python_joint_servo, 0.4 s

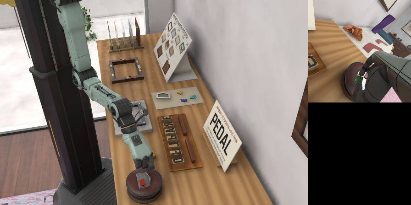R joints 15 -2 104 -3 -65 6, 566 -114 933, 0 1 -100, 94 -34 -1, 11, tips 22 35 129, 24 76 131, 8 54 76, -14 52 67. Torso joints 825. Base. Camera 1246 -785 1979, -54 59 -60, 76 65 -4
arm.servo_j([0.257, -0.035, 1.817, -0.052, -1.136, 0.101])
arm.gripper.move(0.011)
arm.move_thumb(0.022, 0.035, 0.129)
arm.move_index(0.024, 0.076, 0.131)
arm.move_middle(0.008, 0.054, 0.076)
arm.move_ring(-0.014, 0.052, 0.067)
torso.move(0.825)
base.move(0.000, 0.000, 0.000)

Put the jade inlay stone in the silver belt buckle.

arm.servo_j([0.251, 0.001, 1.767, -0.146, -1.131, 0.243])
arm.gripper.move(0.000)
arm.move_thumb(0.022, 0.040, 0.127)
arm.move_index(0.024, 0.071, 0.129)
arm.move_ring(-0.014, 0.051, 0.067)
